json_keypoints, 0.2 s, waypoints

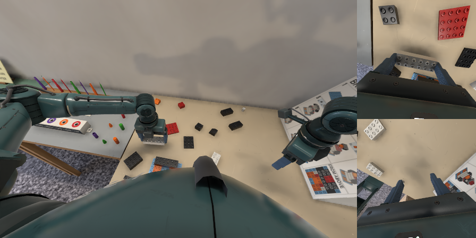R 342 -290 151, 1 0 -100, 76 -65 1, 70. L 395 174 50, -1 0 -100, 8 -100 0, 95. Base. Head 10 50. Camera 105 13 561, 63 11 -76, 17 -99 0
{"right": {"points": [341.1, -289.6, 270.6, 307.8, -260.5, 150.3, 375.9, -319.2, 150.9]}, "left": {"points": [395.5, 173.9, 169.6, 399.3, 117.2, 49.4, 389.9, 231.4, 49.8]}, "base": [0.0, 0.0, 0.000], "head": [0.172, 0.871]}

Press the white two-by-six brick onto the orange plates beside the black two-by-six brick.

{"right": {"points": [341.2, -289.6, 270.9, 307.9, -260.5, 150.6, 376.1, -319.2, 151.2]}, "left": {"points": [370.8, 158.4, 184.6, 373.3, 106.4, 64.4, 366.5, 211.2, 64.8]}, "base": [-0.1, 0.0, 0.000]}
